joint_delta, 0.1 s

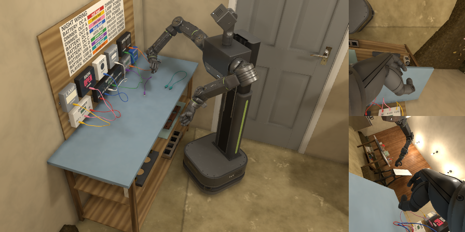R joints 47 96 -85 99 9 65 28, 374 -355 934, 49 58 -65, -2 76 65, 15, tips 14 20 91, 14 59 91, 5 37 62, -8 34 56, -18 33 50. L joints -46 137 25 130 40 -49 -69, 526 246 993, 98 8 -19, 19 1 98, 12, tips 14 -22 91, 14 -57 91, 5 -36 62, -8 -34 56, -18 -33 50. Torso joints 711. Base. Camera 1240 1342 2120, -40 -66 -64, -86 51 3

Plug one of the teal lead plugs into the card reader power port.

R500500500501501500499501t500500500i499500500m500500500r500500500l499500500 L501499499501499500500499t500499500i500500500m500500500r500500500l500500500 B509507436
